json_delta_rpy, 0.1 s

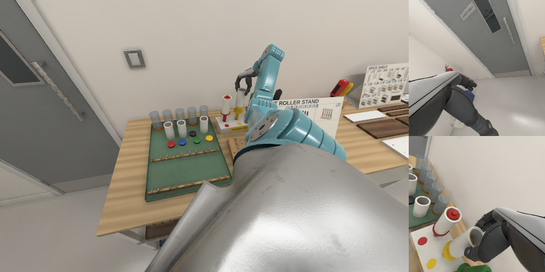R 272 -778 249, -1 1 -100, 92 -40 -1, 41, tips 15 19 124, 21 76 125, 4 76 125. L 458 334 529, 0 0 -100, -100 0 0, 96, tips 15 12 123, 21 -106 124, 4 -106 125. Base. Head -58 46. Camera 78 -69 617, 37 -59 -72, -85 -53 0

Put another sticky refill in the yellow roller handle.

{"right": {"position": {"x": 0.0, "y": -0.1, "z": -9.9}, "grip": 0.28}}
